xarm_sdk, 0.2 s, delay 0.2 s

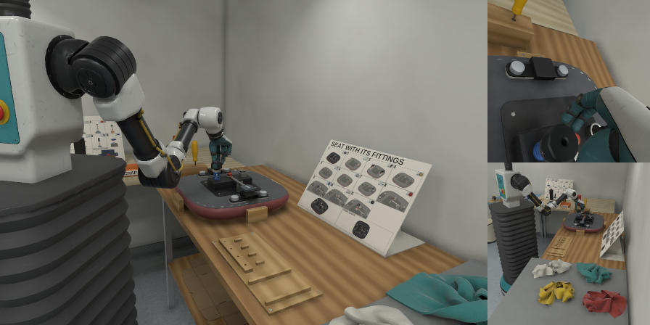R 592 -251 146, 0 0 -100, 100 -7 1, 52, tips 13 12 124, 25 80 126, 6 78 125, -10 42 57, -22 41 52. Base. Camera -567 -588 473, 95 19 -26, 20 -98 2
arm.set_servo_cartesian([592.2, -251.3, 146.1, 179.7, 0.0, 85.9])
arm.set_gripper_position(456)
arm.move_thumb(12.9, 12.2, 124.3)
arm.move_index(24.8, 79.7, 125.7)
arm.move_middle(6.0, 77.8, 125.1)
arm.move_ring(-10.4, 42.3, 56.9)
arm.move_little(-22.2, 41.3, 51.6)
base.move(0.0, 0.0, 0.0)

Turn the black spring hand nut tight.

arm.set_servo_cartesian([592.4, -251.3, 151.9, 179.8, 0.0, 85.6])
arm.set_gripper_position(538)
arm.move_thumb(14.8, 9.2, 124.2)
arm.move_index(23.8, 85.1, 125.0)
arm.move_middle(6.0, 85.3, 124.9)
arm.move_ring(-10.0, 42.0, 63.8)
arm.move_little(-21.2, 39.2, 58.7)
base.move(0.1, 0.0, 0.0)
